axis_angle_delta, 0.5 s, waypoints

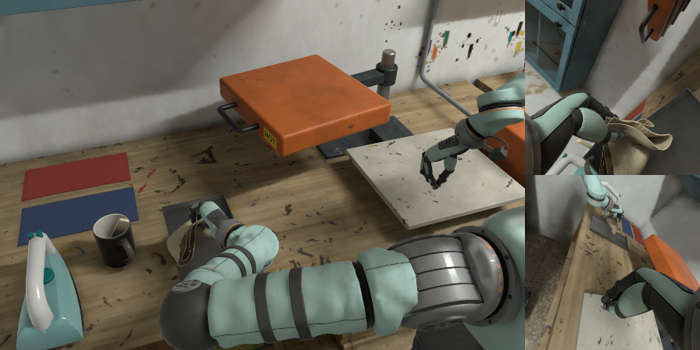R 386 -44 178, -6 -9 -99, 57 82 -11, 0, tips 11 37 103, 19 41 105, 3 43 105. L 521 444 97, 61 32 -73, -67 -29 -69, 2, tips 11 -30 105, 18 -45 106, 4 -46 106. Camera -271 556 832, 75 -24 -61, -32 -95 -1

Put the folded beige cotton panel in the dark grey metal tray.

right position: 0.0 0.0 0.0; thumb: 0.1 0.3 -0.1; index: 0.0 -0.1 0.0; middle: 0.0 -0.1 0.0
left position: -1.9 -2.2 -3.8; rotation: 0.79 -0.34 0.52 1.0; gripper: 0.0; thumb: 0.2 -1.2 -0.4; index: -0.2 1.0 -0.4; middle: 0.0 0.4 -0.2
